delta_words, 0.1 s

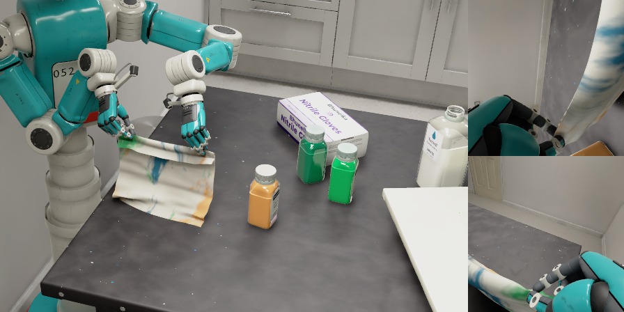R -180 745 1220, 63 76 -14, -29 7 -96, 0, tips 10 25 81, 11 35 82, 4 29 44, -7 28 40, -14 27 36. L -33 746 1170, 50 86 -9, 29 -7 96, 0, tips 10 -25 81, 11 -35 82, 5 -29 44, -6 -27 40, -14 -26 36. Camera 888, 2 54 84, 100 -3 0

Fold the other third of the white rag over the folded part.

R right 7 down 22 away 22 tipaway 0t500503499i501497499r500500500l500500500 L right 7 down 22 away 22 tipaway 0t500497499i500503499m500500500r500500500l500500501
